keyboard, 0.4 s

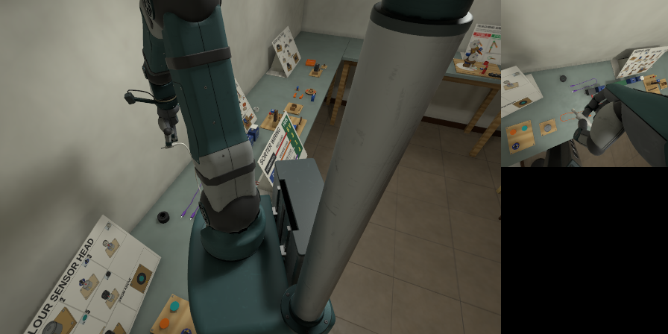R -241 538 634, 11 80 -59, -15 60 78, 0, tips 18 36 106, 19 55 108, 7 45 63. Base. Camera 1043, 0 70 72, 100 0 0

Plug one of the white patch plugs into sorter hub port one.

> a10 s21 k1 q1 l1 index 1 0 -1
